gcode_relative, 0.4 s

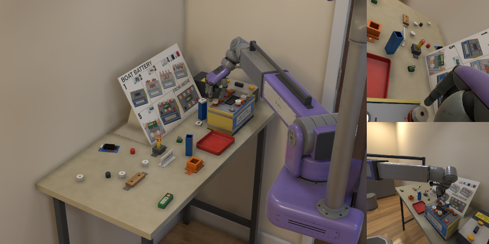R 569 -438 139, 0 -1 -100, 64 77 0, 12, tips 15 26 122, 15 69 123, 6 36 87, -9 31 78, -18 32 70. Base. Camera -220 1504 1245, 37 -78 -50, -90 -44 0

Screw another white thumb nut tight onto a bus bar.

G91 G1 X-0.1 Y0.3 Z-3.0 A-0.1 B-0.2 C30.8 S4.4
M100 (thumb) 0.2 6.2 0.0
M100 (index) 1.1 -5.1 0.1
